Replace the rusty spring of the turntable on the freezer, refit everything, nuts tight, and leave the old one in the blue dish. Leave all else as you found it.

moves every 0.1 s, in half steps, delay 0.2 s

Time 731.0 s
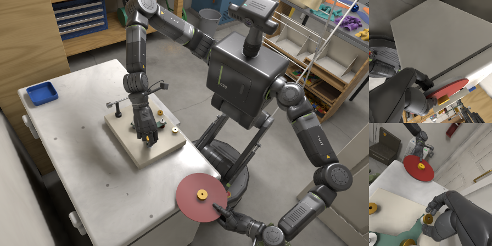C549 R487703403500600500537500407027t516526625i524567626m506568625r490540566l478539559e472619493 L551726346425476562519403485010t515465624i523440625m505440625r490457556l478459551e650690362

Li495532482
hold
hold
R502498502500492500500t499507499i500493499m500495500 Lt506455473i495532482
R502498502500482500500
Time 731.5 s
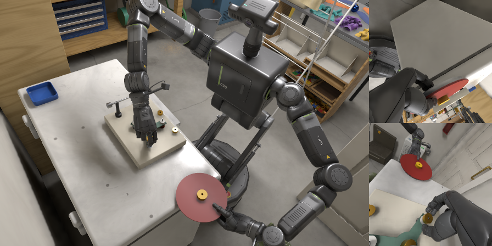C549 R487703403500600500536500407027t516526625i524567626m506568625r490540566l478539559e473618493 L551726345425476562518403485010t515465624i523440625m505440625r490457556l478459551e650690362

R500498502498458500500i500494500m500495500e460564505 Lm499525485
R500498502498434500500t500499500i500499500m500495500e449592497
R497498503500412500500t500501500i500499500m500499500
R499498504500396500500t500505499i499497499m500499499 Lt505455472
R501500504500390500500t501510497i499494498m500497498r500501498l501501498
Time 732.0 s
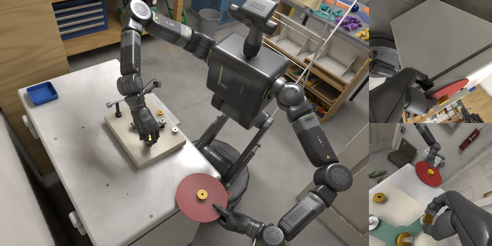C549 R487703403500600500567500425019t515528625i524563626m506562626r490540566l478539559e466629494 L551726346425476562518403485010t515465624i524440625m507440625r490457556l478459551e650690362

R501498504500390500500t501511497i499493498m500495498r500500497
R501498504500390500500t500511497i499493498r500500497l501501497
R501498504500390500500m500495498r500500497e545518400
R501498506502390500500r500500497l500500498
R501498506502388500500r500500497l500500498
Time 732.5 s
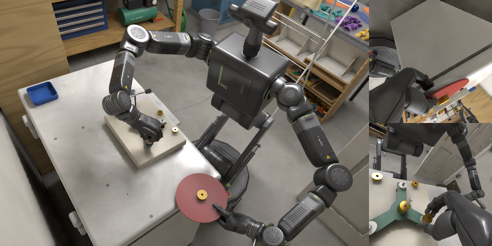C549 R487703403500600499599500513017t515530624i524562626m506562625r490540563l479540557e467644474 L551726345425476562518403485010t515465624i524440625m507440625r490457556l478459551e650690362

R499498506500390500500e555500430
R499498506500390500500t501511497r500501497l500501498 Lt506455472
R499498504500390502500
R499498504500388502500e532480475
R499498504500390502500r500501498l500501498
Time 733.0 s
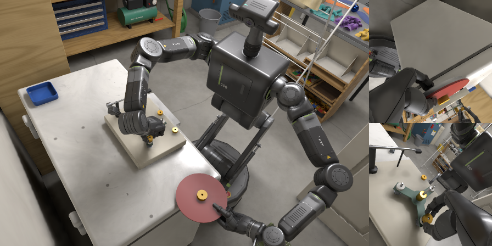C549 R487703403500600500534500594017t515530624i524562626m506562625r490541558l478541553e481644454 L551726345425476562518403485010t515465624i524440625m507440625r490457556l478459551e650690362

R499498504500390500500
R499498504500390500500e504468509
R499498504500390500500r500501499
R499498504500388500500
R499498504500390500500
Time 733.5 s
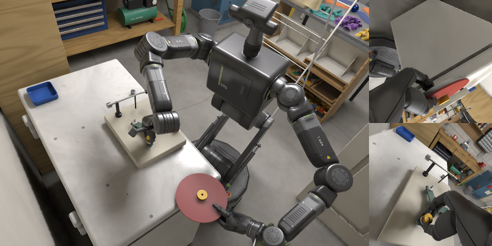C549 R487703403500600500448500586017t515530624i524562626m506562625r490542556l478542551e483638454 L551726345425476562518403485010t515465624i524440625m507440625r490457556l478459551e650690362

R499498504500390500500e474470551
R500498502500392500500
R500498502500390500500
R500498502500392500500e447510580
R499498504500392500500
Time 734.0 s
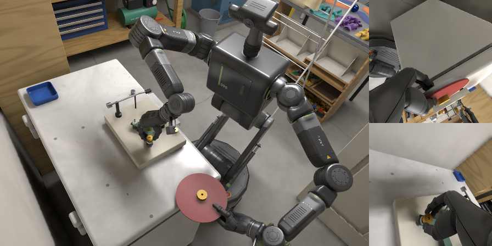C549 R487703403500600500400500493017t515530624i524562626m506562625r490543556l478542551e475630470 L551726345425476562518403485010t515465624i524440625m507440625r490457556l478459551e650690362

R499500504498390500500
R502498502498390500500
R502498502500392500500e466526585
R502498502500400500500
R502498502498410500500
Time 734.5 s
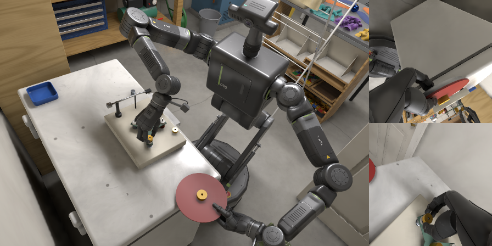C549 R487703403500600500450500414017t515530624i524562626m506562625r490543556l478542551e463636493 L551726346425476562518403485010t515465624i524440625m507440625r490457556l478459551e650690362

R500498502498430500500
R500498502498460500500
hold
hold
hold
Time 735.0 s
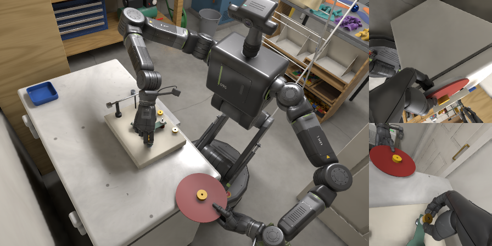C549 R487703403500600499498499400017t515530624i524562626m506562625r490543556l478542551e460641501 L551726345425476562518403485010t515465624i524440625m507440625r490457556l478459551e650690362

hold
Li494531482
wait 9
Lt506455472
R501498504500504500500t500506499i500497499m500498500
R501498504500512500500t500501500i500499500m500499500
R502498502500528500500t500499500i500501500m500501500
R501498504500554500500t500498500i500502500m500502500e511474478
R501498504500578500500t501498500i500503500
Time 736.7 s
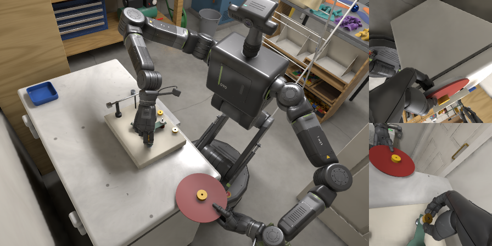C549 R487703403500600500491500400018t514529624i524562626m506563625r490543556l478542551e460640500 L551726345425476562518403485010t515465624i524441625m507440625r490457556l478459551e650690362

R500496502500596500500t501497500i499503500m500503500
R500498502500604500500t500499500 Lt507455472
R500498502500610500500i500503500r500499502l500499502e545468404
R500498502500614500500i500502500r500499504
R500496502500614500500r500497505l501498505
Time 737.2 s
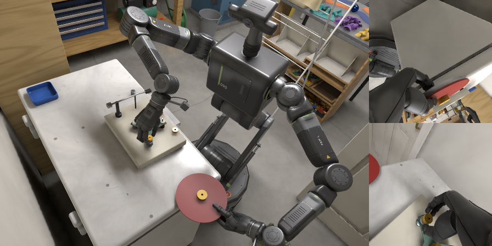C549 R487703403500600500431500427025t515526624i524566626m506566625r490543556l478542551e465634488 L551726345425476562518403485010t515465624i524441625m507440625r490457556l478459551e650690362

R501498504502614500500m500501500r500499506l500499504
R501498504502614500500l500500503
R502498502500614500500r500501503l500500502e546516426
R502498502500614500500r500500502l501499503
R501498504500614500500r500500502e542514444
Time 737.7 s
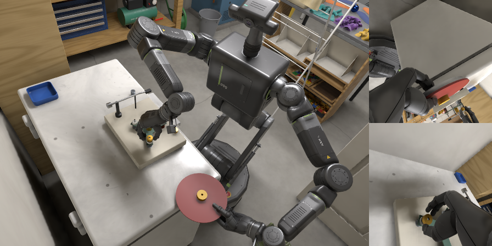C549 R487703403500600500405500530026t515526624i524568626m506568625r490540563l478540557e479633462 L551726345425476562518403485010t515465624i524441625m507440625r490457556l478459551e650690362

R501498504500614500500
R500496502500612500500t500499500e520526468
R499500504500610498500
R499498504498612500500
R499500504500614500500
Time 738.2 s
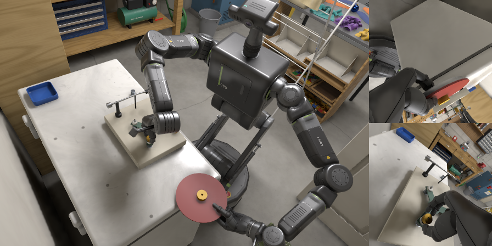C549 R487703403500600500475500597027t515526624i524568626m506568625r490541566l479539559e485639452 L551726345425476562518403485010t515465624i524440625m507440625r490457556l478459551e650690362

R499498504500614500500e476518515
R499498504500612500500
R499496504500612502500
R501494504498612502500
R501496506498592500500
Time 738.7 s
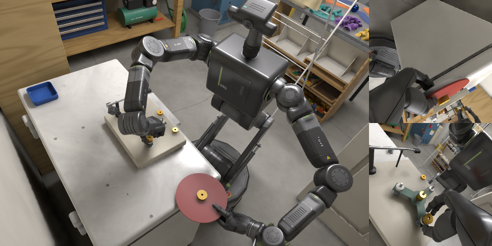C549 R487703403500600501570500572027t515526624i524568626m506568625r490541566l479539559e477643459 L551726345425476562518403484010t515465624i524441625m507440625r490457556l478459551e650691362

R501496504498552498500
R502498502
hold
hold
hold
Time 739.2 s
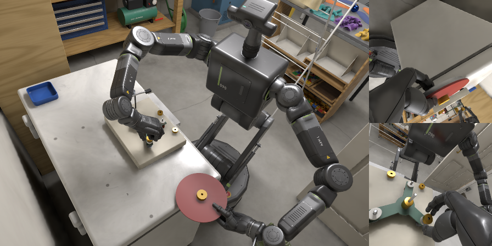C549 R487703403500600500596500526027t515526624i524568626m506568625r490541566l479539559e471641467 L551726346425476562518403485010t515465624i524441625m507440625r490457556l478459551e650691362

R499498506500498500500t500501500i500498500m500499500
R499498504500492500500t500505500i500494500m500495500
R501498504500480500500i500494500
R502498502500458502500t500505500i500493500m500495500
R502498502500434502500t501500500i500498500m500495500
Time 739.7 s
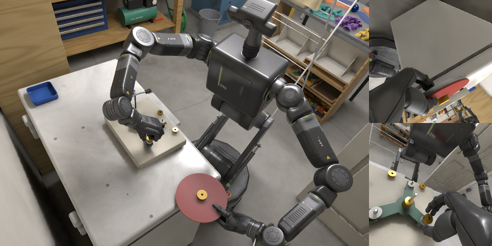C549 R487703403500600500595500531022t515528624i524564626m506565626r490541566l479539559e472642466 L551726345425476562518403485010t515465624i524441625m507440625r490457556l478459551e650691362

R502498502500410500500t500502499i500497499m500499499
R499498504500394500500t500507498i499495498m500498499r500500499l500500499
R499498504500388500500t500512497i499493498m500497498r500500497l500500497
R499498504500388500500t500510498l501500497
R499498504500386500500r500500497e527474481
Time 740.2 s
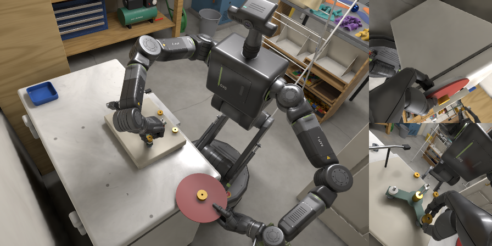C549 R487703403500600500560500580018t515529624i524562626m506562625r490541566l479539559e479644456 L551726345425476562518403485010t515465624i524441625m507440625r490457556l478459551e650691362

R499498504500386500500r500500497l501501498
R499498504500388500500t501510497i499493498m500496498l500500498
R499498504500386500500t501511497r500500497l500500498
R499498504500388500500l500500498
R499498504500388500500r499500497l500501498
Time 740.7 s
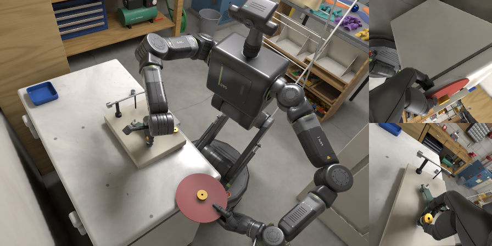C549 R487703403500600500463500593017t515530624i524562626m506562625r491540561l479540555e484638454 L551726345425476562518403485010t515465624i524441625m507440625r490457556l478459551e650690362

R499498504500388500500e474470550
R499498504498388500500
R500498502498388500500i498494498m500497499r500501499l500501498
R500498502500388500500
R500498502500386500500e453502588
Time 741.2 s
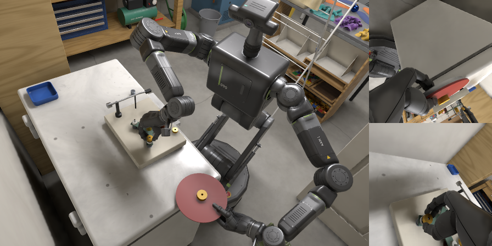C549 R487703403500600500400500508016t515530624i524561626m506561625r490540558l478540552e475630470 L551726345425476562518403485010t515465624i524441625m507440625r490457556l478459551e650690362

R501498504500386500500r500501499
R501498504500386500500
R499498504500390500500
R499498504498402500500i499492498r500502499l500501500e476522568
R499498504498414498500
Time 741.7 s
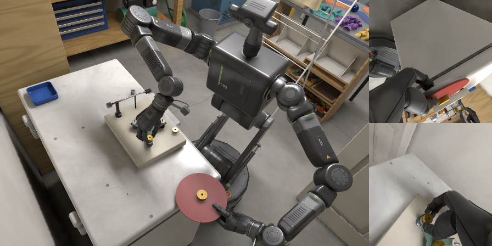C549 R487703403500600501434500425016t515531624i524562626m506562625r490542556l478541551e466632489 L551726345425476562518403485010t515465624i524441625m507440625r490457556l478459551e650690362

R500498502498428498500
R500498502498458500500
Re499502504
hold
R500498502500500498500
